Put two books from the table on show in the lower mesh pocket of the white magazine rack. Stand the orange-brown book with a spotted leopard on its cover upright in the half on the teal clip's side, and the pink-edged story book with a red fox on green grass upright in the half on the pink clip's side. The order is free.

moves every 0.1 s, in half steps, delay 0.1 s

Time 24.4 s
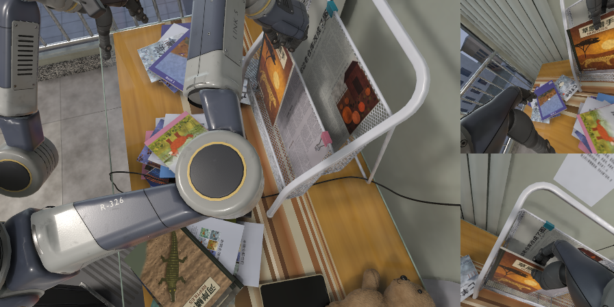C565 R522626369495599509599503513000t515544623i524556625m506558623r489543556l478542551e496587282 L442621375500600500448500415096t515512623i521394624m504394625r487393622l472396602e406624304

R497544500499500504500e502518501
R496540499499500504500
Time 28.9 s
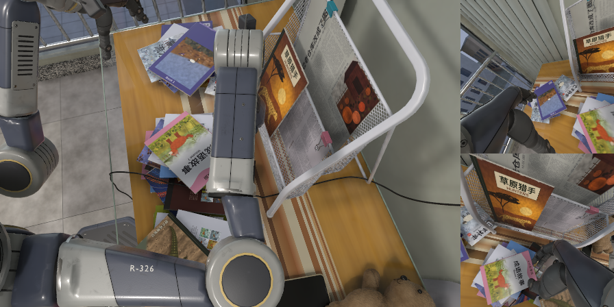C565 R494649338439578514578562492030t514524624i524569626m506570626r490540566l478540559e500606258 L443621375500600500448500415096t515512623i521394624m504394625r487393622l472396602e406624304

R481592449499510529500
R479590447499512529500
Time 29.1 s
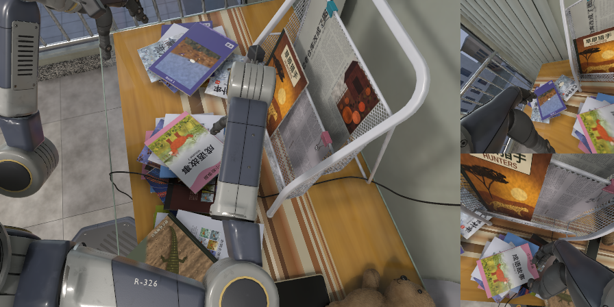C565 R491662332429568517567573488030t514524624i524569626m506570626r490540566l478540559e497618248 L442621375500600500448500415096t515512623i521394624m504394625r487393622l472396602e406624304

R478590449498512530500
R479590450499510529500e466558458
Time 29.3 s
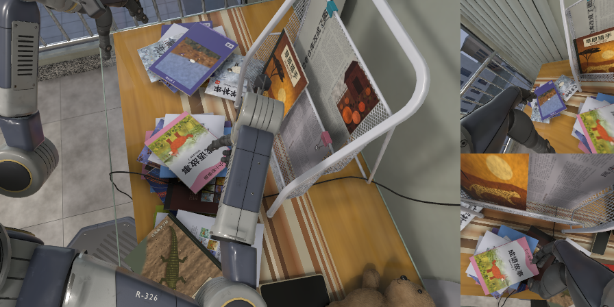C565 R489669327424562520560579485030t514524624i524569626m506570626r490540566l478540559e496623245 L442621375500600500448500415096t515512623i521394624m504394625r487393622l472396602e406624304

R480586453498510526500
R482572460498508523500
